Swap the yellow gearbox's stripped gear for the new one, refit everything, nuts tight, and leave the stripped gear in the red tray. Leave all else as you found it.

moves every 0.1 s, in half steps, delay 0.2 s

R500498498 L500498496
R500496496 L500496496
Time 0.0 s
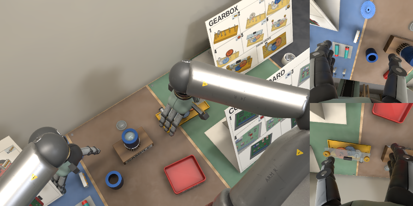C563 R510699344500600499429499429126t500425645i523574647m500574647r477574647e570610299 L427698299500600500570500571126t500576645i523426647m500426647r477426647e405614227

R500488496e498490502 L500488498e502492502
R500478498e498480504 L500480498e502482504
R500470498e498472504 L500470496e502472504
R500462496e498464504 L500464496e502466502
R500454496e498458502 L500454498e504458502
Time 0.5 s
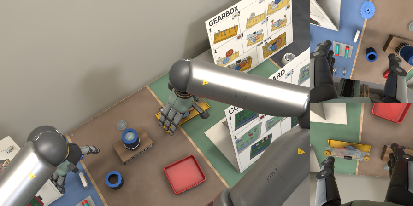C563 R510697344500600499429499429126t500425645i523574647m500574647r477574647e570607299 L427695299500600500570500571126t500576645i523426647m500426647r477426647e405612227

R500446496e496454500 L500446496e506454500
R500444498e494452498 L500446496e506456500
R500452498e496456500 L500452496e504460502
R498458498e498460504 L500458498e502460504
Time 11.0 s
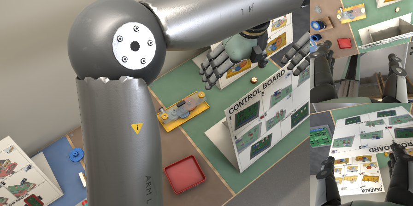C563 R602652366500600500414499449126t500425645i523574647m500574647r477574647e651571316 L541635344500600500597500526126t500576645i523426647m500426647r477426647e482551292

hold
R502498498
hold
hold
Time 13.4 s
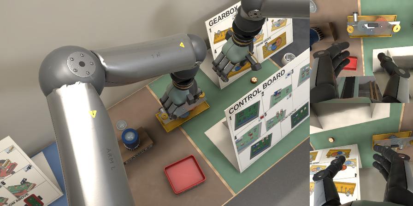C563 R551686377501600500414500449062t500453645i523534647m500534647r477533647e609583338 L507695349500600500589500546064t500548645i523466647m500466647r477466647e461583305

R446568494t500511500i500495500m500495500r500496500 L468554504502494500500t500489500i500505500m500505500r500505500
R446566492t500512500r500498500 L476540500500496500500t500489500
R452560493t500509500i500500501m500500501r500500501 L482526501500498500500t500488500
R460550495t500505499i500496499m500496499r500496499 L490514499t500497499i500503499m500503499r500503499
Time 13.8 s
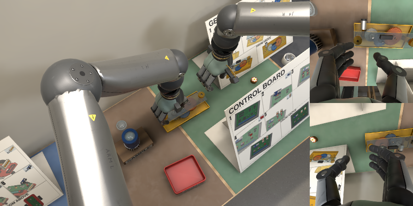C563 R539702376500600500414500449044t500464645i523526646m500526646r477526646e597594340 L499709350500600500587500550044t500537645i523475647m500475647r477475647e457592306

R474534496t500501500i500499500m500499500r500499500 L496504498502498500500t500491497i500506498m500506498r500506498
R486518497t500503500 Lt500498500i500500499m500500499r500500499
R494506498t500504500i500498500m500498500r500498500 Lt500498500i500499500m500499500r500499500
Rt500512497i500494499m500494499r500494499 L502498498t500493499i500502500m500502500r500502500
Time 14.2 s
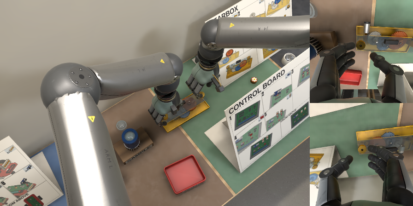C563 R531712376500600500414500449035t500471645i523523646m500523646r477523646e587602340 L497712350500600500586500551032t500528644i523479646m500479646r477479646e456595306

Rt500502500i500501500m500501500r500501500 Lt500499501i500498501m500498501r500498501
Rr500502500 Lt500496499i500501500m500501500r500501500
Lt500501501i500497501m500497501r500497501
Rt500498501
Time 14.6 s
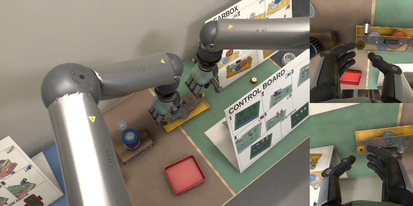C563 R531712376500600500414500449026t500477644i523521646m500521646r477521646e586603340 L497712350500600500586500551029t500525644i523478646m500478646r477478646e456595306

R502498498 L500496496
R504498498
hold
hold
hold
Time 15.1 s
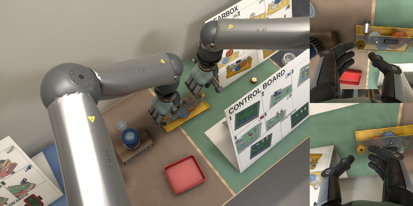C563 R531712376500600500414500449032t500474645i523524646m500524646r477524646e587603340 L497712350500600500586500551031t500525645i523476647m500476647r477476647e456595306

R500508498498494500500 L502500498500488500500
R498518500498488500500 L502502500498472500500
R498528500500486500500 L500506502498448500500
R498530500500488500500e478518496 L500512504500426500500
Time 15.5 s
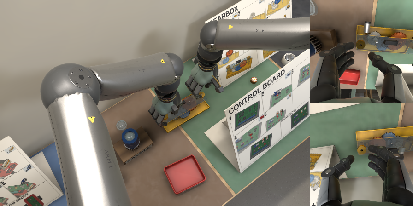C563 R531713376500600500415500447032t500474645i523524646m500524646r477524646e586604340 L497712350500600500584500554032t500525645i523476647m500476647r477476647e456595306

R498526498e480518497 L502518506500416502500
R500518498e486516497 L502522506500418502500
R502514498 L502524504500438500500
R502512496 L502526500500460500500
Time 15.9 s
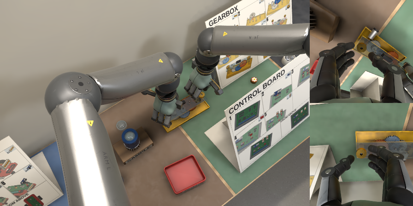C563 R530719376500600499420500441032t500474645i523524646m500524646r477524646e583607339 L497715351500600499548501588032t500525645i523476647m500476647r477476647e455602306

R502506498 L502518500502482500500
R502508498 L500512498
Rm500501501 L498512498t500501500
L498514498
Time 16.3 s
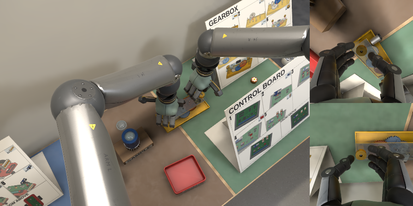C563 R530721376500600499420499441031t500474645i523523646m500523646r477524646e582608339 L497720352500600500516500599031t500525645i523476647m500476647r477476647e455608306

hold
Ri500502501
Rm500502502
Ri500502502 Lt500502501m500501501
Rt500502500i500501501m500501501r500499500 L498512498t500500501i500502500r500502500
R504502498t500505500i500497501m500497501r500495500 L498504498t500496501i500506500m500504501r500506500
R504496498t500509500i500493500m500493500r500492500 L498496500t500493501i500509500m500508501r500509500
R504494498t500511500i500489500m500490500r500489500 L498494500t500490500i500511500m500511500r500511500
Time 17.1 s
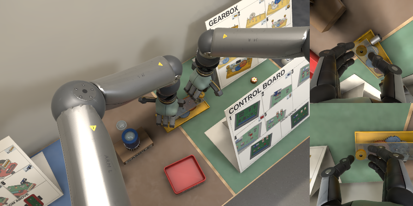C563 R530721376499600499420499441031t500474645i523523646m500523646r477524646e582609339 L497720352500600500516500599031t500525644i523476647m500476646r477476647e456608306

Rt500503499i500498499m500498499r500499500 L500496498500500500500i500506500m500511500r500506500
Rt500513495i500494498m500494498r500494498 Li500501500m500501500r500506500
Rt500521490i500491496m500489496r500491496 L500496496t500499499i500502499m500501499r500501499
Rt500525487i500487495m500485495r500487495 Lt500488495i500508497m500507497r500506497
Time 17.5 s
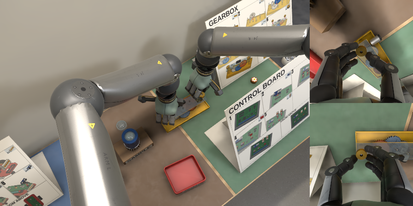C563 R530721376500600499420499441017t500482645i523516647m500517647r477515646e583608339 L497719353500600500516500599016t500518645i523485647m500483647r477486647e455608306

R500498498i500486495m500486495 L500500498t500479489i500514494m500514494r500511495
R500498498502492500500t500516493m500488496r500496499 L500500498500492500500t500473485i500517493m500517493r500514494
R500500496502482500500t500514494 L500498500500484500500i500518493m500517493
R500500496500472500500r500501501e492508497 L500498500500472500500t500476487
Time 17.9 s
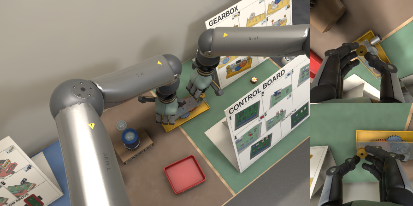C563 R530721376500600499419500441009t500489642i523516646m500515646r477505642e583608339 L497719352500600500516500599013t500515644i523486647m500484647r477492645e455608306

R500500496500462500500t500516492i500484494m500487495r500499500 L500498500500462500500t500477488r500502500
R498500494500450500500t500519490i500482493m500486495r500498499 L498498502500450500500t500478488i500519492
R498500494502442500500t500521488i500481492m500484494r500496498e494506498 L498498502500440502500t500479489i500518492m500515494r500499501
R500500494502446500500t500522487i500480491m500483493r500496498 L498498502502446502500
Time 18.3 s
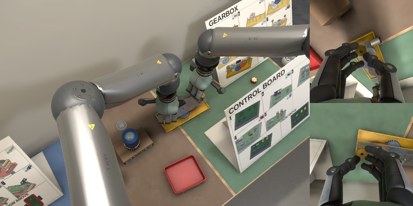C563 R530721376500600499433499426009t500489643i523516646m500515646r477505642e583608339 L497719353500600499496501600009t500512643i523486647m500485646r477502640e455609306

R502500494502456500500t500522488i500480492e496504500 L498498500502456500500t500481490i500517493m500514495r500498500
R502498496500474500500r500499500 L498498498500476500500
L498498498500492500500t500481491
R504500500t500520489
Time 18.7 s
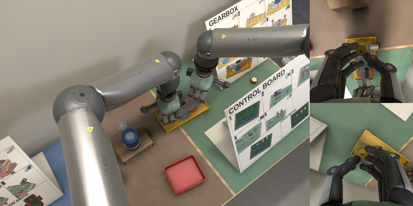C563 R529721375500600499466499406008t500490642i523516646m500515646r477501641e582607339 L497719354500600500458500591009t500512643i523486647m500485646r477501641e454613305

hold
hold
R502500494504480498500t500518491i500481492m500485494r500501501e498508498 L498498498502480500500
R501502490506454498500t500516492m500486495r500502501 L496498502502454500500t500483491i500516493m500513495r500499501
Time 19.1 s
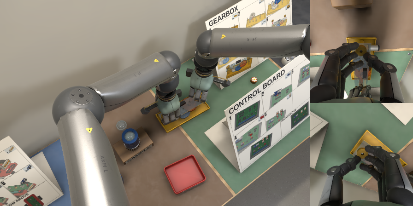C563 R529721375500600499470499405008t500490642i523517646m500515646r477501641e582607339 L497719354500600499455501589010t500513643i523486647m500485646r477500641e454613305

R501502488504430500500t500514493m500487495r500503501e498500502 L494498504502430500500t500483492i500516494
R501502486502410500500t500514493i500483493e502504500 L492498503502410500500t500484492m500512495r500498501
R505502486500400500500t500514494m500489496r500502501e502504500 L490500501500400500500t500484493e498522498
R507502486500398500500t500514494i500484494r500502501e504504502 L490498499500398500500i500515494
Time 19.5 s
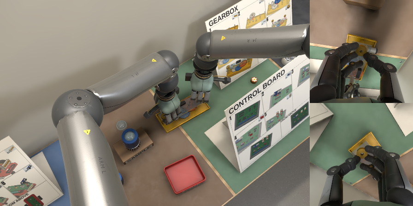C563 R529721374500600501501501400008t500489643i523516646m500515646r477502642e582607339 L496719355500600500429500571010t500513643i523486647m500485646r477499642e453615304

R509502487502398500500t500513494i500485494e508502503 L490498497500400500500
R511502489502398498500e506504500 L488500495500398500500
R513502491500398498500m500490496e504500500 L490500493500398500500e494512496
R515502491500398500500m500491497e506498500 L491498491500398500500e494506498
